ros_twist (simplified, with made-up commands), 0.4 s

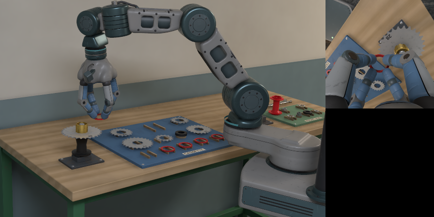R 587 197 148, -3 -10 -99, 92 -40 1, 24, tips 0 -22 158, 21 0 158, 0 21 158, -22 0 159. Base. Camera -258 1447 605, 44 -85 -28, -88 -47 5

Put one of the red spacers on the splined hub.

twist: {linear: {x: 0.091, y: 0.063, z: -0.020}, angular: {x: 0.20, y: -0.07, z: 0.00}}
gripper: {position: 0.010}
thumb: {thumb_x: 0.000, thumb_y: 0.000, thumb_z: 0.000}
index: {index_x: 0.000, index_y: 0.000, index_z: 0.000}
middle: {middle_x: 0.000, middle_y: 0.000, middle_z: 0.000}
ring: {ring_x: 0.000, ring_y: 0.000, ring_z: 0.000}
cmd_vel: {linear: {x: 0.000, y: 0.000}, angular: {z: 0.000}}
